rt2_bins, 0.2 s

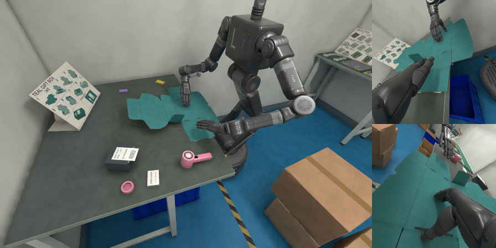R 358 -78 815, 2 2 -100, 25 97 3, 96, tips 15 -11 123, 21 106 124, 4 107 125, -12 107 122, -28 104 102. L 344 305 825, 9 -19 -98, -42 88 -21, 30, tips 56 -104 74, 27 -143 97, 4 -154 102, -18 -145 97, -40 -124 84. Base. Camera 735 919 1569, -25 -69 -68, -94 33 2

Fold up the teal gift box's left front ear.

0 128 128 128 128 128 128 23 128 128 128 128 128 128 127 127 128 128 128 128 128 128 128 84 135 120 128 129 135 176 128 128 128 128 128 128 128 128 128 128 128 128 128 129 129 128 128 128
